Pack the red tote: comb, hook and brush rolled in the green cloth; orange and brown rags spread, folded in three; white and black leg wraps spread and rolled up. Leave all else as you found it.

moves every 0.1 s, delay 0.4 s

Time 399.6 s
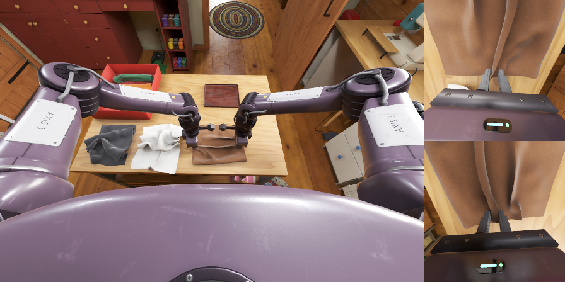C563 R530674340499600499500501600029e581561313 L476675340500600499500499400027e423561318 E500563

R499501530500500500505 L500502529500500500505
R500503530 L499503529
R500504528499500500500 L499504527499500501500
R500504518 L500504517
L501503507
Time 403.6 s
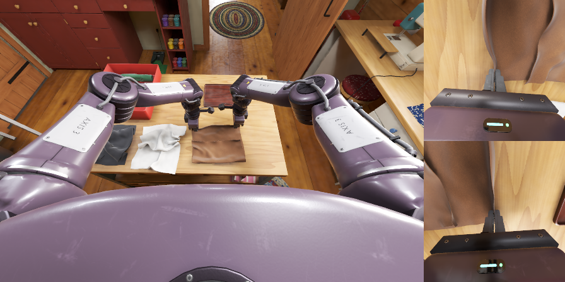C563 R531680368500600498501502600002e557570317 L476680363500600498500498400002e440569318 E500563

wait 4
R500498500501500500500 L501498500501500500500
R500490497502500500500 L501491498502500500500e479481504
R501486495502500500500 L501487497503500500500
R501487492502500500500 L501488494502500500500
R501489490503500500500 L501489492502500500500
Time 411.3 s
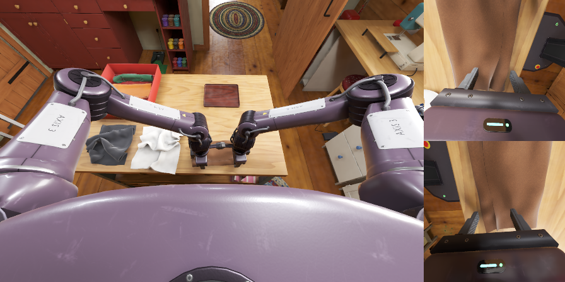C563 R526679319500600505495495600072e585565311 L486679317500600505505505400071e427567317 E500563

R500503503500500500493 L500503503500500500493
R499503505500500500493 L500503505
R499503506 L499503507501500500493
R499503506501500500493
R500503506 L499503505501499500493
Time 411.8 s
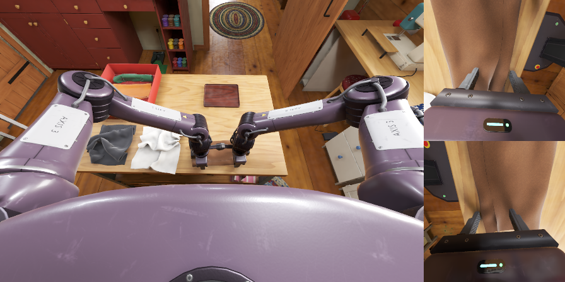C563 R526680320500600505495495600065e584566311 L486680318500600504505504400065e427567318 E500563

R500503506501500500493 L499503506
R500503506 L500503506500500500493
R500503505500500500493 L500503506
R500503506 L500503504501500500493
R500502504500500499493 L499503504
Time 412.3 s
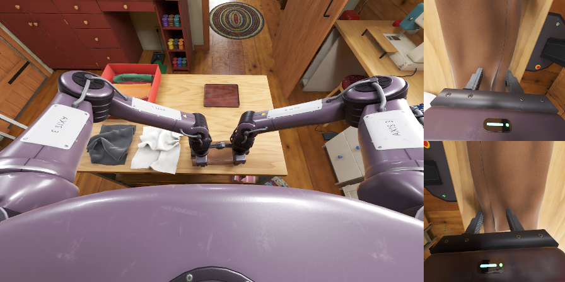C563 R526680321500600505495495600046e584566312 L486680319500600505505505400052e427567318 E500563

R499502504 L499503503500500500493
R499503503500500500493 L499503504
R500503503 L500503503499500500493
R500503503500500500493 L500503504
L500503503500500500493
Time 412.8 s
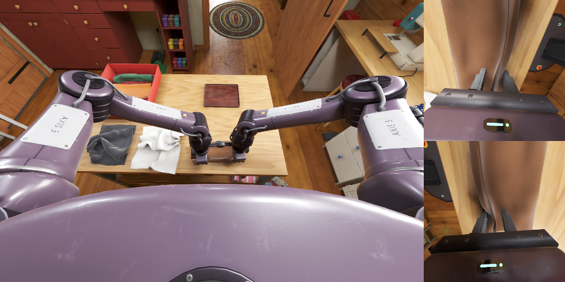C563 R526680323500600505495495600032e583566312 L486680321500600506505506400031e427567317 E500563

R500503503499500500493 L500503503
R500503504 L499503503499500500493
R500503504500500500495 L499503504
R500503504e500495501 L499503504500500501496
R500503504500500500497e500495501 L499503504
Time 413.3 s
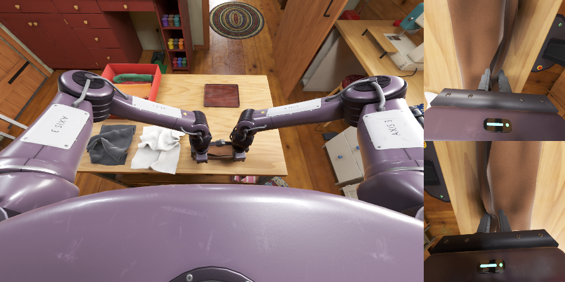C563 R526680324500600505495495600013e584566312 L486680322500600506505506400018e427567318 E500563

R500503504e503498499 L499504504500500500497
R500503502499500499497
hold
R500503502500500500500
R500503502500500500504
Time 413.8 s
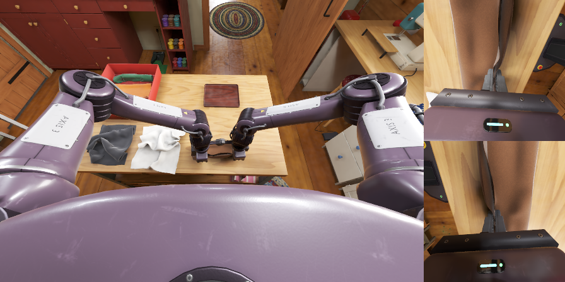C563 R526680325500600506495494600004e583565312 L486680323500600506505506400004e428567318 E500563

L499503502500500500504
hold
hold
hold
hold
hold
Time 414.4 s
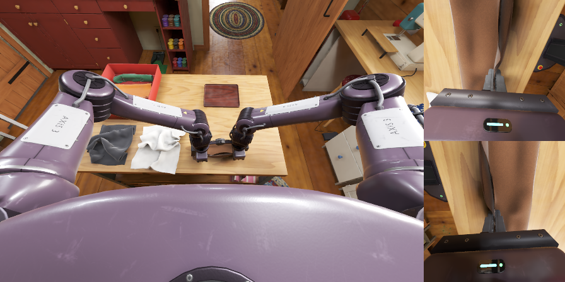C563 R526680325500600505495495600004e582565312 L486680323500600506505506400004e428567318 E500563

hold
R500500502501500500500 L499500502
R500497503502500500500 L499497503501500500500
R499493504503500500500 L499493504503500500500
R498489504504500500500 L499489504504501501500
R498485505505501500500 L498485505505501501500
R498483507505501500500 L498482507506500500500e494485501
R498482509506500500500 L498481509506500500500e495481502
R497481510507500500500 L497481510506501501500e495482502
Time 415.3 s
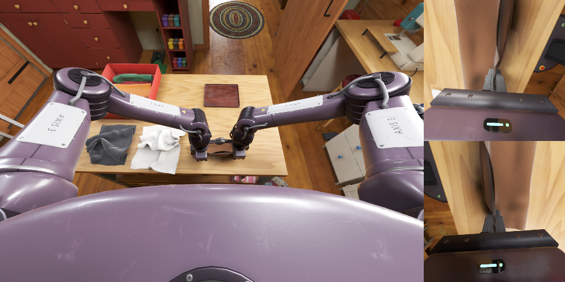C563 R526676326500599510495490599004e584563311 L486676324500600510504510401004e426565317 E500563

R496481510506501500500 L496481510506501501500
R496481511506501500500 L497481511507501500500
R497482511507500500500 L497481512507500500500
R497482512507501500500e502487500 L496482513506500501500
R496482512507501500500e501487501 L496482514506501501500
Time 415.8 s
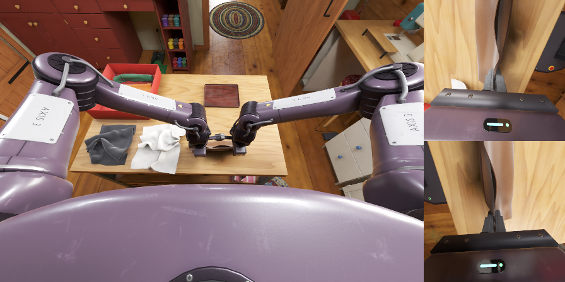C563 R525665330500598522496478598004e586558311 L485665328499598521503521402004e423557318 E500563

R496482513507500500500e502489500 L496482514507501500500
R496482513506501500500e500488501 L496482514507501500500
R496483513506501500500 L496483515507500500500
R495483514507500500500 L496483515507500500500
R495483515507501500500 L496483516507501501500
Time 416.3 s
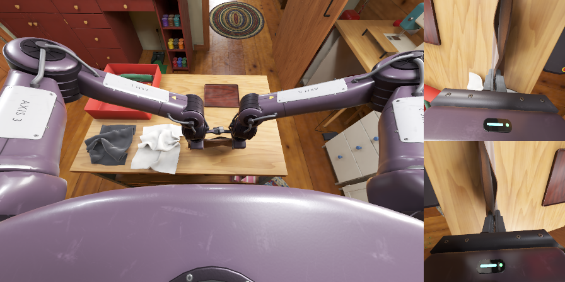C563 R523654336500594534497466594004e587552311 L483654335500594534502534406004e420550318 E500563

R495483515507501500500 L495484516506501501500
R495484515507500500500 L495484517506500500500e497485498
R495485515506500501500 L495485516507500500500
R495485515506501501500 L495486516506501500500
R496488513505501500500 L496488515505501500500
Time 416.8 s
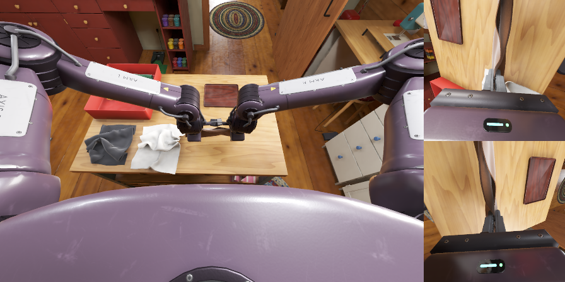C563 R521643343500589546499454589004e586547312 L481643343499589546501546411004e417544317 E500563

R497491511504500500500 L497491512504500500500
R497493509504500500500 L498494509504500500500
R498496507 L499496508
R499499505 L499499505501500501500
R500501503
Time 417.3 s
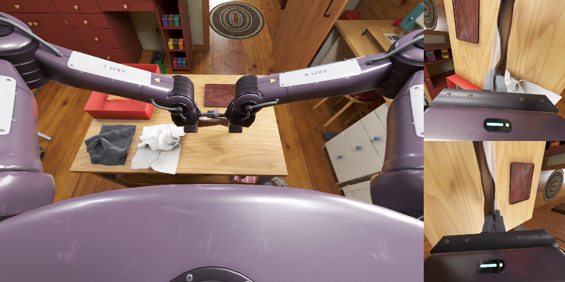C563 R518635350500584555500445584004e585544312 L479635350500584555500555416004e415539315 E500563

L500502501500500500500
hold
hold
B500501500
B500505500
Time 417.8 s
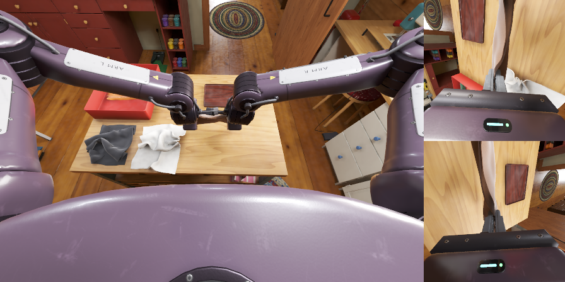C563 R518633351500582557500443582004e584544313 L478633351500582557500557418004e414538315 E500563

B500513500
B501520500
B501527500
B501534500
B501541500
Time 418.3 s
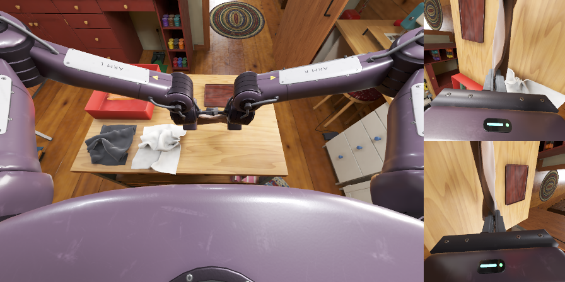C563 R517633351500582557500443582004e584544313 L477633351499582557499557418004e414538315 E500563

B501546500
B502550500
B502554501
B502558501
B502561500
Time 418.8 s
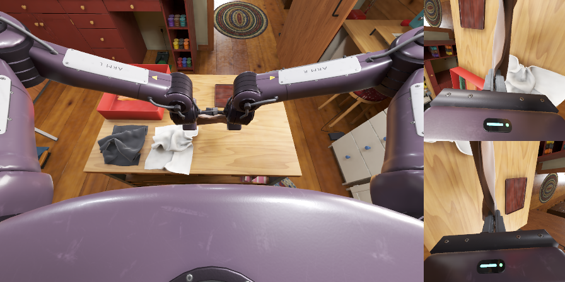C563 R517633351500582557500443582004e584544313 L478633351500582557500557418004e413539315 E500563

B502563500
B501565501
B501565501
B502564500
L501501501 B503563500
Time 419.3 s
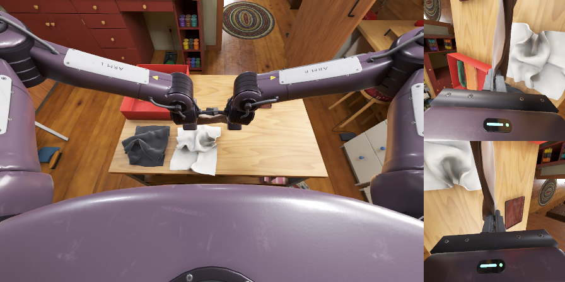C563 R518633351500582557500443582004e584544312 L478633351500582557500557418004e414539315 E500563

B503561500
B502557500
B501553500
B501549500
B501544500
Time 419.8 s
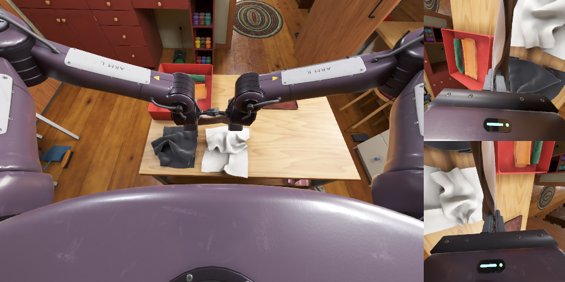C563 R521633348501583556499444583004e591543308 L481633349500582557500557418004e420538311 E500563

R500503503500500500500 B501538501
B501532501
B501526500
B501518499
R503501501 B500510500
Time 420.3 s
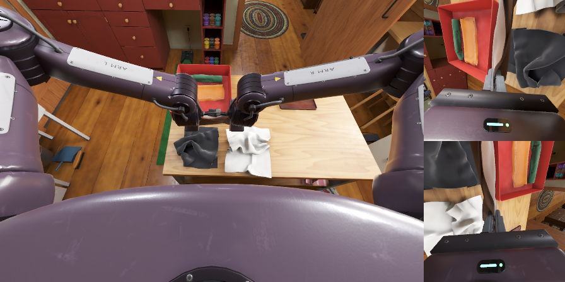C563 R521633348500582557500443582004e593543308 L481633349500582557500557418004e422538312 E500563

B500504500
hold
hold
hold
hold
